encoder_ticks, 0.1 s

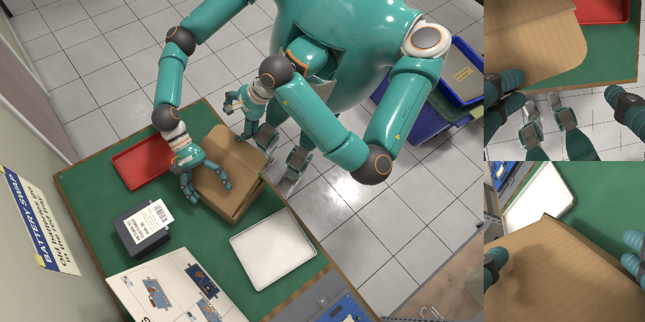R joints 57 35 -39 80 91 -54 91, 570 -3 96, 20 80 -57, 56 -57 -60, 100, tips 0 -58 146, 12 58 147, -12 59 146. L joints 80 28 -47 111 72 -97 158, 405 -56 203, 15 -31 -94, -38 -90 24, 69, tips 0 44 145, 12 -42 147, -12 -42 147. Torso joints 473. Base. Camera 782 206 911, -38 -22 -90, -61 79 6
2701,2452,1608,2957,3085,1431,3087,100,0,-58,146,12,58,147,-12,59,146,2963,2372,1515,3306,2872,940,3843,69,0,44,145,12,-42,147,-12,-42,147,473,0,0,2048

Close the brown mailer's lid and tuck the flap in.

2700,2452,1609,2958,3085,1433,3090,100,0,-60,146,12,58,147,-12,58,147,2940,2378,1485,3364,2807,956,3869,70,0,44,145,12,-43,147,-12,-43,147,472,0,0,2048
